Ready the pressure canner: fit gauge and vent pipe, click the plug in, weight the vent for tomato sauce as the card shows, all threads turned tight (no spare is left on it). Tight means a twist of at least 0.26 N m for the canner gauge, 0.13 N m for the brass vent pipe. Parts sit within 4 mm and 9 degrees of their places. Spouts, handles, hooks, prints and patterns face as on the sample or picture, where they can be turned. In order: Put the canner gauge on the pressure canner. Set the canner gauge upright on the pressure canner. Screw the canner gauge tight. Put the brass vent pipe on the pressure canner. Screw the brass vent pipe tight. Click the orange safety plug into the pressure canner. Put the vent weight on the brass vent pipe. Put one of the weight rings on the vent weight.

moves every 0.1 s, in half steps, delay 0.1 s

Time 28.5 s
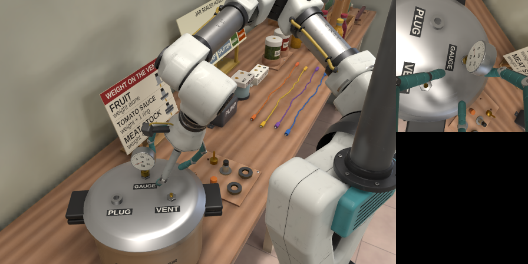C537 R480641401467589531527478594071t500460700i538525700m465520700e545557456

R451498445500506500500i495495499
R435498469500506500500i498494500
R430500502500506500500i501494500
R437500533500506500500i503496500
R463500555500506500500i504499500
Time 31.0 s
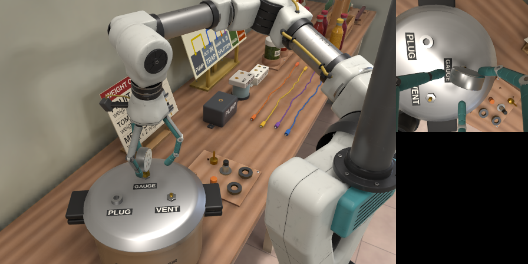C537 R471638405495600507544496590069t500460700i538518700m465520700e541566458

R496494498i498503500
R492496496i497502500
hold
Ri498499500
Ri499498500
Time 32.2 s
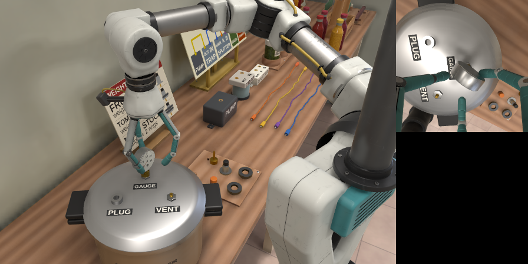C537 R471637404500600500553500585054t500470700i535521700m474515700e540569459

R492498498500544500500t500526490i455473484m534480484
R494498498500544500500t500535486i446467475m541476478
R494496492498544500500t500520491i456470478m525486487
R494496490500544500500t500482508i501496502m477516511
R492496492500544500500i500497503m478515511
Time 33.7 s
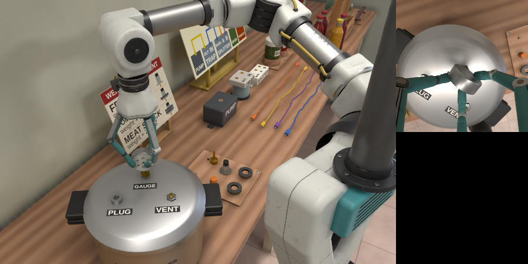C537 R467637404500600500598500517031t500475699i526514700m491505695e539564456

R502498500500512500500t500503500i490496498m493504503
R502498502500510500500i490497498m495503501
R500498502502510500500i489497498
R500498502502510500500t500504499m499501500
R500498504502508500500t500506498i485496497m503498499
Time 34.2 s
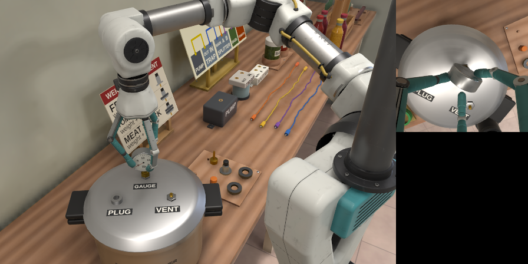C537 R467637403500600499600500509041t500474700i530513700m481511698e539564456

R500498504500508500500t500508498i482494496m506497498
R500498504500508500500t500509498i481493496m506497498
R502498504500510500500m504498499
R502498504502510500500t500506498i482495496m500500501
R502498504502510500500t500503499i484496497m496502501
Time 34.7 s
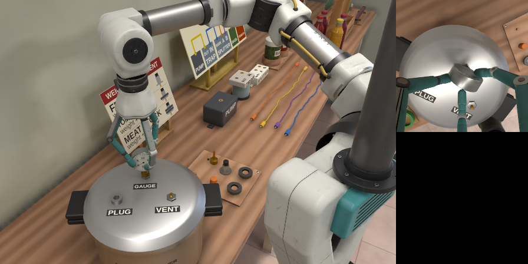C537 R467637403500600499600500506036t500476699i531513700m487508696e539564456

R500498498500500500500t500502499i486498497m495503501
hold
hold
hold
hold
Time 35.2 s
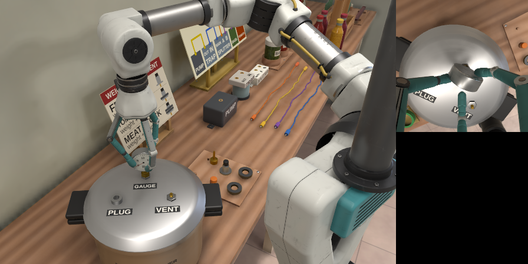C537 R467637403500600499600500505039t500477699i532513700m483510698e539564456

R500498500500498500500i486497498
R500498502500480500500t500501500i487498498m498501501
R500498504500460500500t500497500i490500498m495503501
R500498504500444500500t500493501i495501499m492505501
R498494504500442500500t500493501i498501500m493504501
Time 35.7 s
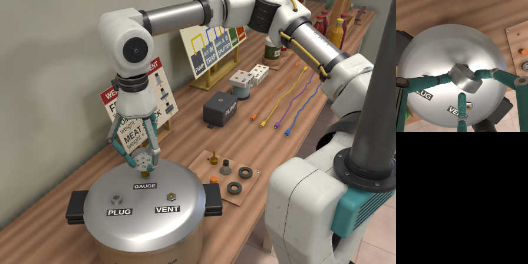C537 R467637403501600499598500519041t500475699i528515700m479512699e539564456

R498472502500456500500t500493501i499500500
R500450502500476502500t500498500
R514430514500490510500
R529430535496496518500m499500500
R551458565493494528500
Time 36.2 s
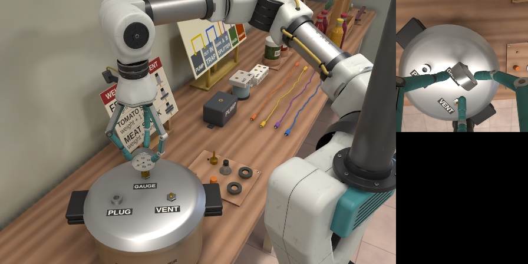C537 R468629405498600499591502542049t500469699i527515700m474515699e540564457

R568496592493492536500e660534584
R578532604497492538500
R580550606499490536500
R576560600505490530500
R570564598507488524500
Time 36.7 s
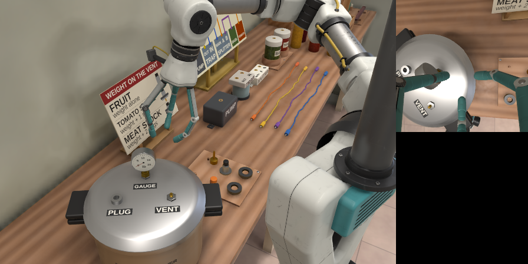C537 R480631425474596495585526547050t500469699i527515700m473515699e571570472

R566568596512488518500
R566572594514488510500
R564576591516490502500e610546498
R562578591516490496500
R558580589516490488500
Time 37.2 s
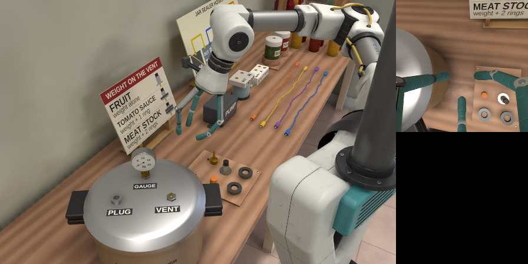C537 R494646445464593500578530556050t500469699i527515700m473515699e600584476

R556582587512488482500
R552586585509488474500
R546588581505490470500
R540588573503490468500
R533584563501492468500
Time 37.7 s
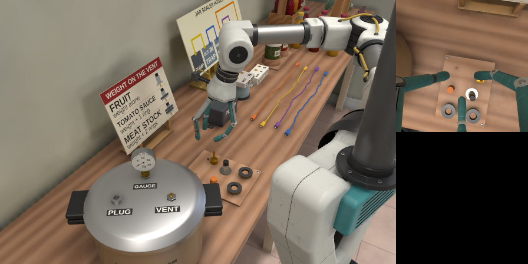C537 R505662462476597504576516563050t500469699i527515700m473515699e609591475

R527578549497494470500
R519572534497494474500e462516507
R512564520496496478500
R504552510496498484500
R500530504
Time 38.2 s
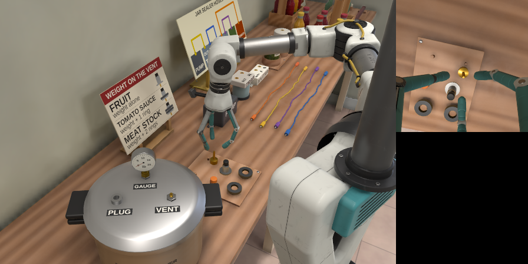C537 R512680473497600501574501567050t500469699i527515700m473515699e603595476

R500514498
hold
hold
hold
hold
hold
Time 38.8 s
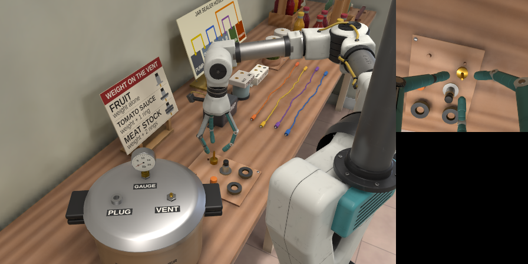C537 R512683473500600500575500567050t500469699i527515700m473515699e600596477

R500496498
hold
R498496500
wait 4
R498518496502498500500t500501500i499499500m501500500
R498540496t500507499i491495498m509495498
R498560496t500502500i498499500m502499500
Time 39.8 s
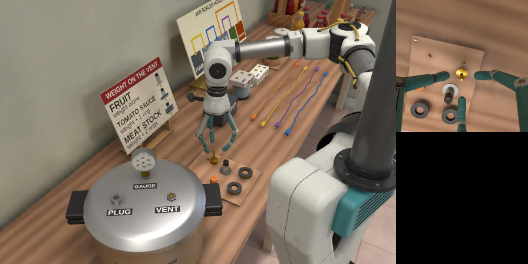C537 R512684473500600500574500567049t500469699i527515700m473515699e600596477

R498566498500498500500t500505499i494496499m506497499
R498560498t500499501i503502501m497502501
R500550498m498501501
R500532498
hold
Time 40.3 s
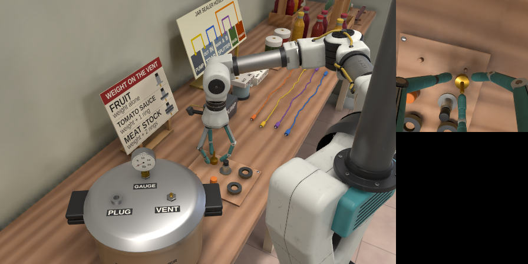C537 R512696473500600500574500568042t500472700i523513699m477514699e598602477

hold
hold
Rt500504500i498498500m503498500
Rt500509500i493496500m508496500
Rt500502499i498499499m502499499
Rt500507498i491495498m509495498
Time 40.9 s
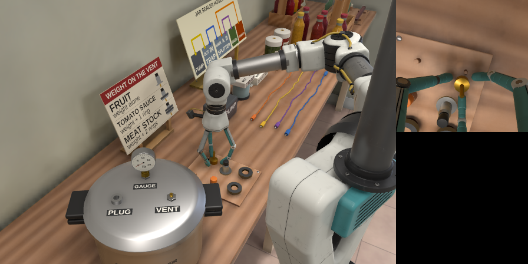C537 R512698473500600500573500568039t500475700i523513700m478513700e598603477

Rt500512496i485491495m515491495
Rt500515496i482490494m518490494
Rt500499501i500500501m500500501
Rt500503499i494497498m506496498
Rt500509497i487493495m513492495
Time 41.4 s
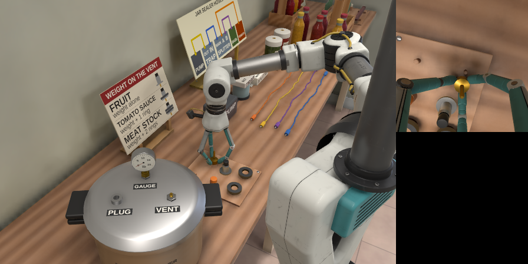C537 R512698473500600500574500568022t500482698i515509698m485509698e598603477

Rt500511496i485492494m515491494
Ri486492495
Rt500510497
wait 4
R500492496
R500470496
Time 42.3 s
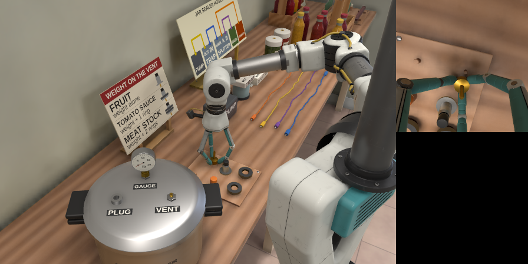C537 R512698473500600500574500568021t500483698i514508698m486509698e598603477

R498444494502496502500
R496412480506482512500
R493392462508462522500e558458493
R487384440511442530500e566460489
R480384422513426532500i486493495m515491494e560462489
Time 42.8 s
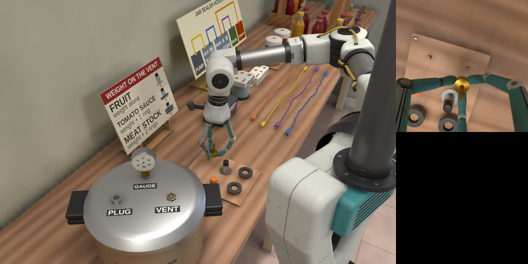C537 R511689472496600502570501572021t500483698i514508698m486509698e602598477

R474394407515414530500e546472491
R470400401517404526500e526474493
R466406397520398520500
R464408395520394516500
R462414393520392510500
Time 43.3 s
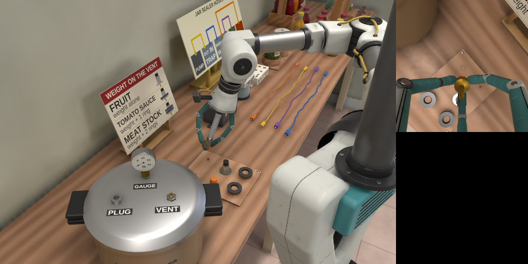C537 R504665454472596503512501599021t500483698i514508698m486509698e610591475

R460418393520390506500
R458422391522390502500e426466506
R457424387522390500500e410462504
R455426385522390496500
R453428381522392492500
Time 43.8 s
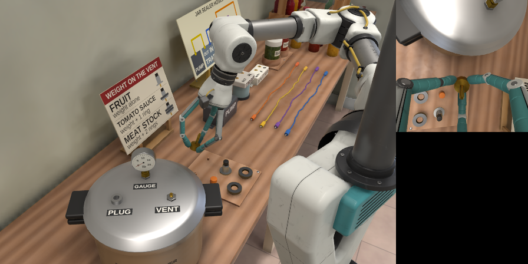C537 R496648431469595493439486578021t500483698i514508698m486509698e597585476

R451436377524396487500e348448479
R449442375524402485500e335442460
R451454377522414481500e335442446
R455466383520426480500e341450432
R460488397518442480500e361466433
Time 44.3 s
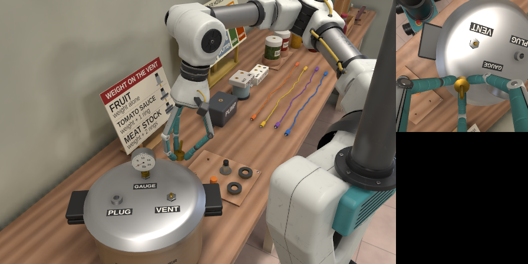C537 R486636407484598491402486515021t500483698i514508698m486509698e564573471

R468510415516454480500e383482437
R479530444512468484500e417500454
R489538468508478488500e449510473
R496530486t500509498i486494496
hold
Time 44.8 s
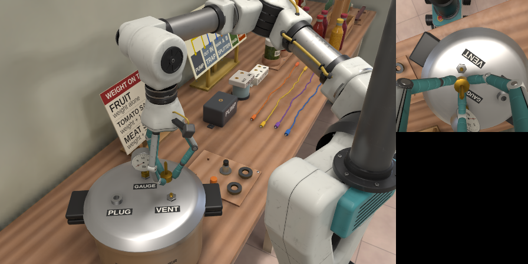C537 R481638392499600499402499481021t500483698i514508698m486509698e540569459

hold
hold
hold
hold
R502502494
R504504492502500500500
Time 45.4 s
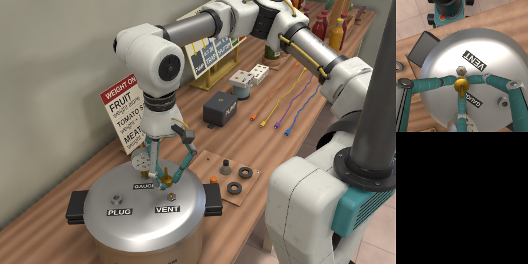C537 R481640391500600500402500479021t500483698i514509698m485508698e539570458

R508508490
R508508490
R508508490
R506510490
R506510492
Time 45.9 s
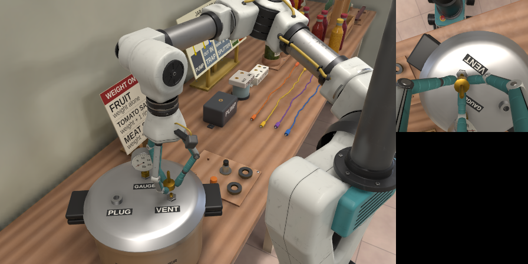C537 R483642390500600500402500479021t500483698i514509698m485508698e539570458

R504512492
R502512494
R500514496
R500514496
R500512496
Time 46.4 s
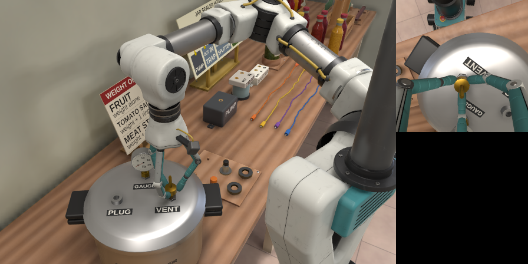C537 R483645389500600500402500479021t500483698i514509698m485508698e538571458

R500512496
R500512498
R500514498
R498514498
R498516498
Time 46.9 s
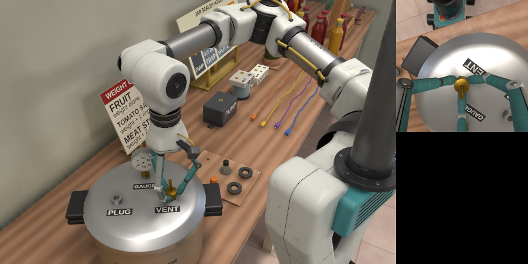C537 R483647389500600500402500479021t500483698i514509698m486508698e538573459

R500498498
hold
hold
hold
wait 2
R498500498500516500500
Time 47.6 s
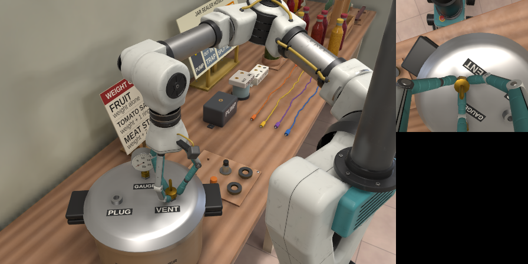C537 R483647389500600500402500479021t500483698i514509698m486508698e538573459

R498500498500532500500i486493495m516492494
R498500498500546500500
R500500498500548500500
R500494498500534500500
R500490498
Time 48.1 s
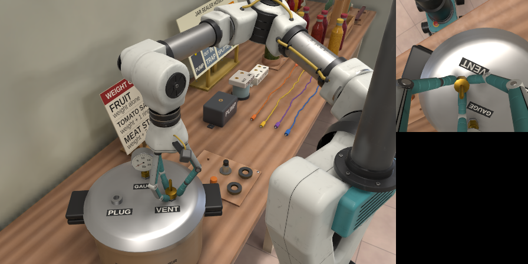C537 R483647389500600500400500503021t500483698i515508698m486509698e538572458

R500488498502506500500
hold
hold
hold
R500498498500526502500i484494494m514490494
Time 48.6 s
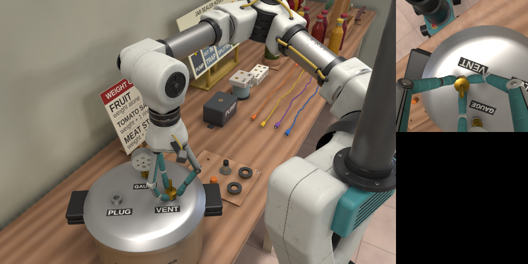C537 R483647389500600500400500508021t500483698i515508699m486509698e538572458

R500502498500554502500e506490500
R500502498500592500500
R500502498500620500500e508468494
R500502498500638500500
R500500498502644500500
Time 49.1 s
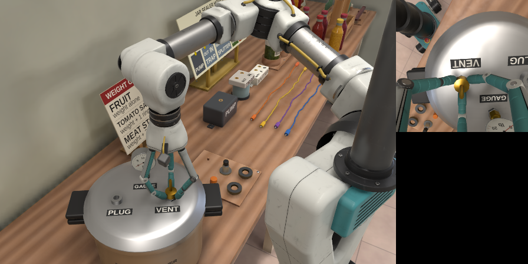C537 R483647389500600500418500557021t500483698i515508698m486508698e539569458

R500502498500646500500
R500500498500646500500e510462490
R500500498500648502500
R500500496502648502500i485495495
R500500496502648500500e508454482
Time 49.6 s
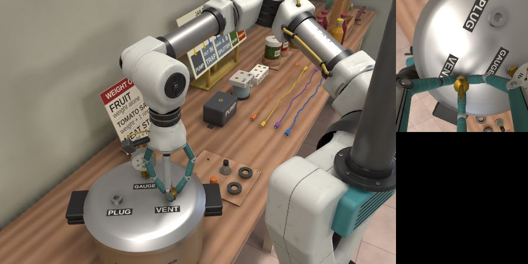C537 R483647389500600500508500600021t500483698i514508698m486508698e540561456

R500502496500646500500
R500500498500646500500
R500500496500646502500e511452476
R500500496500648500500
R500500496500648500500
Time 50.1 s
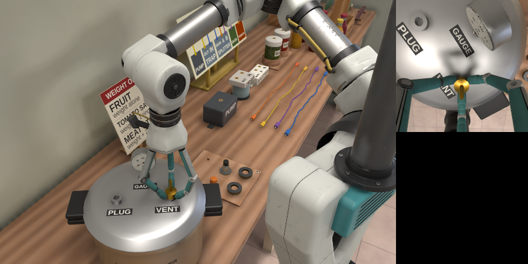C537 R483647389500600500585500553021t500483698i514508698m485508698e542551451

R500500498500648500500e511448468
R500500498500646500500
R500500496502646500500
R498500496502644500500
R498500498500628500500e509450458
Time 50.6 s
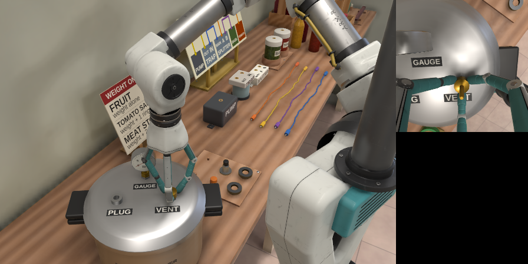C537 R483647389500600500588500452021t500483698i514508698m485508698e544540444

R498500498500604502500
R498500498500568502500
hold
hold
Rt499508497m516491494
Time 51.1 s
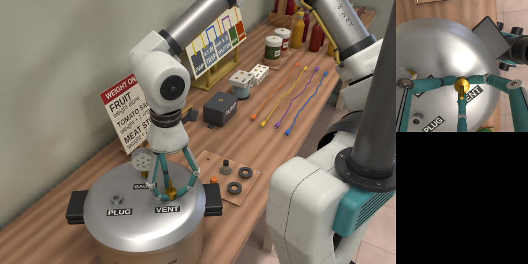C537 R483647389500600500537500407021t500483698i514509698m486509698e545532437

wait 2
Rt500504499i493497498m508495497
R500500498500494500500t500500501i499500500m500500501
R500500498500474500500t500499500i501500500m499500500
R500500496500446500500t500498500i501501500m499501500
R500502496500410498500t500498500i502501500m499501500
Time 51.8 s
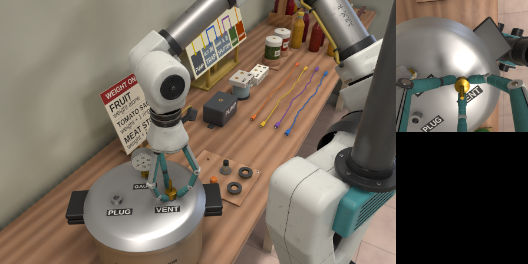C537 R483647389500600500544500410024t500482698i516510698m484509699e545532437

R500500496502380498500m499501500
R500500498502362500500t500499500
R498498498500356500500m499501500e493556544
R500498498500354500500t500498500i502500500m498501500
R500498496500352500500t500498501i502501501
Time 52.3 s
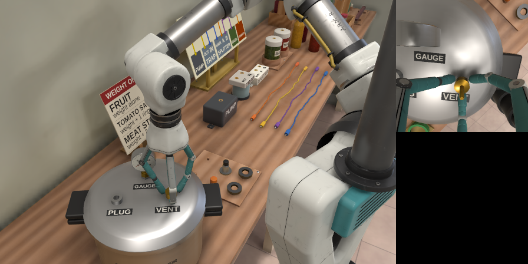C537 R483648389500600500597500476028t500480698i517511699m482511699e544542446

R500498496500352500500t500498501i502501501m498501501
R498498498500352500500e491556530
R498498498502352500500t500499500i501500500
R500500496502352500500
R500500496502352500500e492548520
